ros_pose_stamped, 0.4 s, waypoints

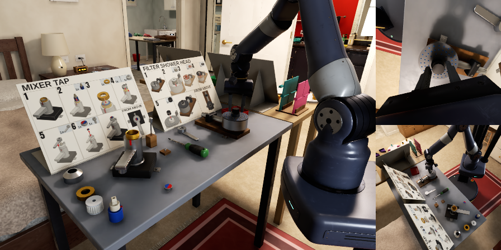R 293 -393 911, 1 0 -100, 100 -6 1, 39. Base. Camera 384 622 1271, 10 -91 -40, -99 -11 1
pose: {position: {x: 0.2929, y: -0.3931, z: 0.9113}, orientation: {x: 0.727, y: 0.687, z: 0.001, w: 0.003}}
gripper: {position: 0.0387}
base: {forward: 0.0000, left: 0.0000, turn_left: 0.000}

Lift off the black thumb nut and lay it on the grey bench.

pose: {position: {x: 0.2926, y: -0.3930, z: 0.9113}, orientation: {x: 0.957, y: 0.290, z: 0.004, w: 0.001}}
